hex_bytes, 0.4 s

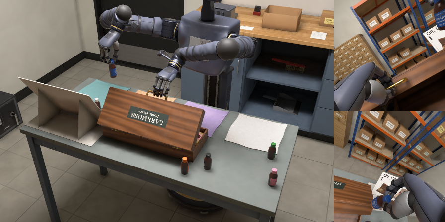R -266 717 1492, 0 100 0, -71 0 -71, 12, tips 16 31 124, 24 59 125, 6 59 125, -10 43 56, -22 42 51. L -58 854 1427, -33 89 -30, 40 42 82, 1, tips 17 -37 124, 21 -54 125, 5 -53 125, -12 -53 121, -30 -55 109. Base. Camera 1885, -1 56 83, 100 1 0

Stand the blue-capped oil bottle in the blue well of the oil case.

800800800800800800FFF8008008008008008008008008008008008008008008008095CA79E7027FD7D5FFF7FC80C80C80080080080080080080080080081380C803800800800
